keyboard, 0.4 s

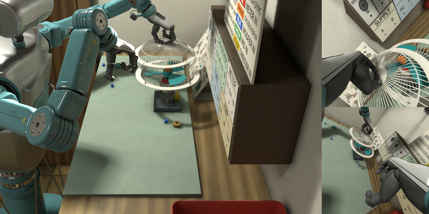R -109 526 980, 0 100 0, 71 0 71, 40, tips 15 9 115, 15 84 117, 6 44 74. L 24 630 1443, 7 100 -1, -98 7 16, 0, tips 18 -35 106, 19 -53 108, 6 -45 63. Base. Camera 1671, 0 54 84, 100 -1 0

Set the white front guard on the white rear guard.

R> x1 L> d11 f6 s71
